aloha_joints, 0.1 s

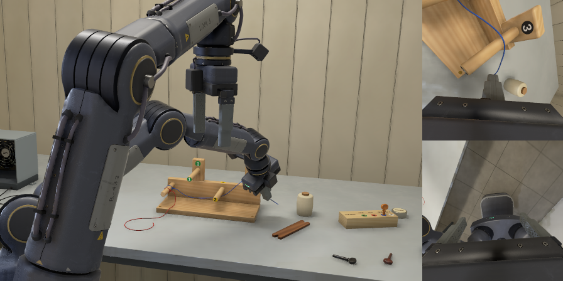R joints -56 31 -12 56 -8 108 43, 375 38 1166, 0 0 -100, 0 -100 0, 110. L joints 0 58 -33 46 -10 42 101, 729 455 874, 44 39 -81, 81 22 55, 0. Torso joints 420. Camera 42 -769 1347, 37 90 -22, 93 -38 2
[0.008, 1.009, -0.577, 0.803, -0.175, 0.728, 1.755, 0.00, -0.976, 0.541, -0.211, 0.971, -0.145, 1.887, 0.753, 1.00, 0.420]

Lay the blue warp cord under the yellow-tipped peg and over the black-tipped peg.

[0.008, 1.009, -0.577, 0.804, -0.175, 0.729, 1.755, 0.27, -0.976, 0.541, -0.211, 0.970, -0.145, 1.887, 0.753, 1.00, 0.420]
